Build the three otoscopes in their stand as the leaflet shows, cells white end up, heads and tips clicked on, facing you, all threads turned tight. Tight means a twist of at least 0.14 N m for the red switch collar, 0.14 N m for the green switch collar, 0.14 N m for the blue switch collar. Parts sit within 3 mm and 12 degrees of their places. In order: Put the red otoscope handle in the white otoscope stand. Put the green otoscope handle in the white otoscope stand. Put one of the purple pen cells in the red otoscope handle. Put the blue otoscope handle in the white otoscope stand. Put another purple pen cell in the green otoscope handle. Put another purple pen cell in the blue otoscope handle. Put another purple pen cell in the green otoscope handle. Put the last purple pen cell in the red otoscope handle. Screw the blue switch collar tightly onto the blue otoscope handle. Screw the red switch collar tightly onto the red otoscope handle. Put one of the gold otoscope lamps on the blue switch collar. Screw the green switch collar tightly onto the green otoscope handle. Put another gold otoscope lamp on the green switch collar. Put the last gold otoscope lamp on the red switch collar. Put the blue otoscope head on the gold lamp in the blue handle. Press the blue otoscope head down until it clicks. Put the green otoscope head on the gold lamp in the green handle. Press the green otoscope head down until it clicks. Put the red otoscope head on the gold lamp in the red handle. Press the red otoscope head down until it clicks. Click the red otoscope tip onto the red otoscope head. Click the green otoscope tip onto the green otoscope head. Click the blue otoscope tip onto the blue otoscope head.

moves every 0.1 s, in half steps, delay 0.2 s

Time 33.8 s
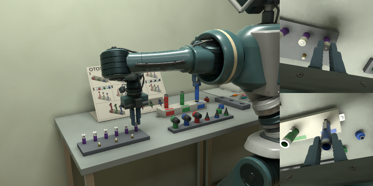C514 R571578590500600500590500544021e644534583 L488599508500600501590500544013e477523436

R500502503
R500504503
R500508503
R500512500
R500514500
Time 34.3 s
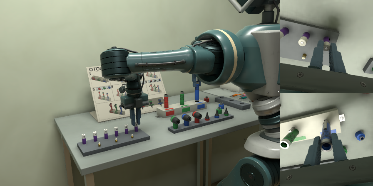C514 R571578590500600500590500544021e645534583 L488599508500600500590500544013e477523436

R500514500
hold
R500504500
hold
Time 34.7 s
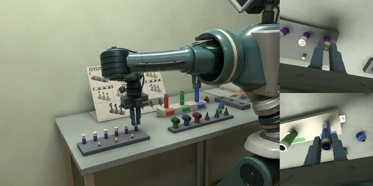C514 R571581590500600500590500544021e645535582 L488599508500600500590500544013e477523436

hold
R500514500
R500528500
R500534500
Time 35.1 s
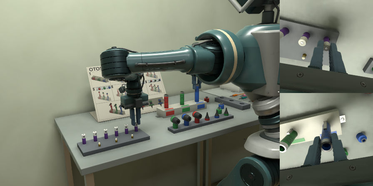C514 R571582590500600500590500544021e645536582 L488599508500600500590500544013e477523436

R500530500
R500518500
R500506500500500500519
hold
